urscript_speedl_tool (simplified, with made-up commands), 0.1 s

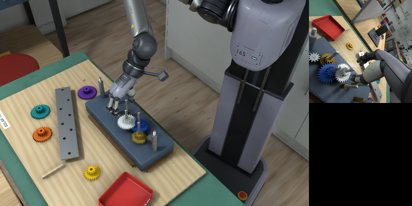R -90 726 647, -1 100 0, -75 -1 -66, 37, tips 12 14 104, 20 64 106, 5 64 105, -8 34 55. Base. Camera 1730, 0 74 68, 100 -1 0

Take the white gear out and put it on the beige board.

speedl(in_tool([0.001, -0.006, 0.111, -0.01, -0.01, -0.03]), a=5)
rq_move(136)
set_thumb([0.000, 0.000, 0.000])
set_index([0.000, 0.000, 0.000])
set_middle([0.000, 0.000, 0.000])
set_ring([0.000, 0.000, 0.000])
set_base([0.000, 0.000, 0.00])
